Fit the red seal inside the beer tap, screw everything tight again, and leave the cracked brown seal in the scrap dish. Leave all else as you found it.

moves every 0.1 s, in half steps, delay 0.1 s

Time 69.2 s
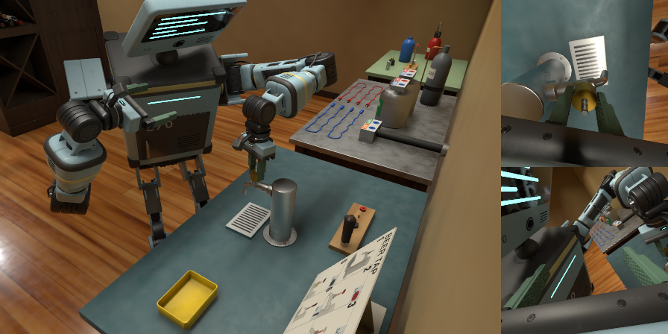C533 R444583459562507578570541441110e380647437 L510646464499600499435500576033e561578521

L499500497500394500500
L499500497502394501500
L499500497502396501500e496486500
L499500497500396500500
L499500497500394500500
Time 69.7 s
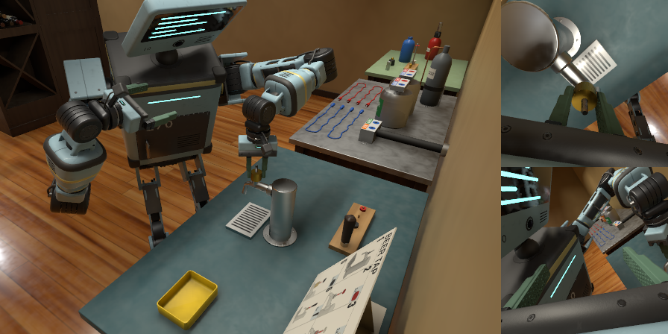C533 R444583459562507578570541441110e380647437 L509646464499600500401499487033e560575521

L501500498500396500500e492484499
L501500498500396500500
L501500498500394500500
L501500498500394500500e490482498
L501500498500396500500
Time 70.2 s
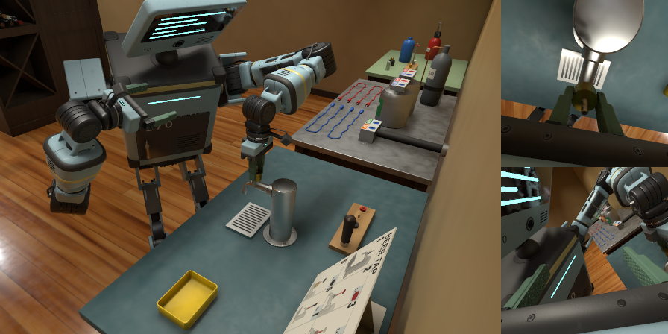C533 R444583459562507578570541441110e380647437 L509646464499600499467499406033e558570521

L501500498500396500500
L501500498500402500515e489478500
L501500498500438500500
L500500500502484501500
L500500500502540501500
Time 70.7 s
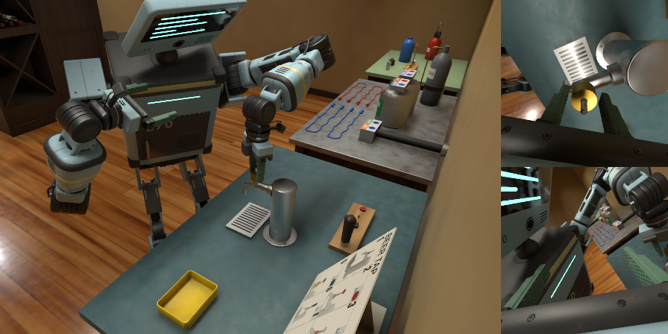C533 R444583459562507578570541441110e380647437 L509646464499600499540500409048e556566521

L500500500500586500500
L500500500498604499500
L500500500498608499500e508516501
L500500500500608500500
L500500500500608500500
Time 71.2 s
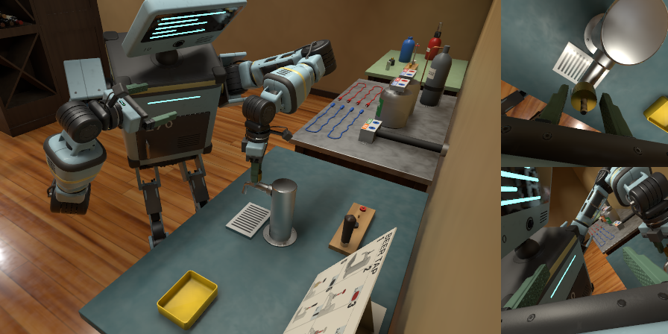C533 R444583459562507578570541441110e380647437 L509646464499600499461499408048e558571521

L502502501500608500500e506514501
L500502500500608500500
L500500500500608500500
L500500500499608502500e504514500
L500500500499608502500
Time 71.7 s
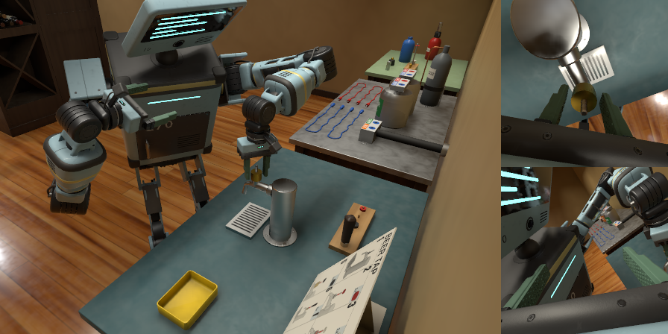C533 R444583459562507578570541441110e380647437 L510646464499600500403499476048e560575521

L500500500500608500500
L500500500500608500500e503510499
L500500500500608500500
L500500500500606500500
L500500500499608502500e504508502
